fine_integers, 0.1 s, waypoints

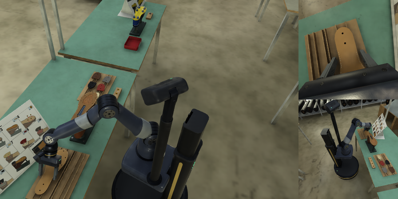R 421 466 32, -13 50 -86, 97 26 0, 71. Base. Camera -262 831 1318, 28 -64 -72, -88 -48 8
42086,46641,3239,-16283,-21260,-4488,7079,0,0,0

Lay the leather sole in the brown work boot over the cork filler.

42086,46641,3239,-16289,-21259,-4480,4879,24,-39,1
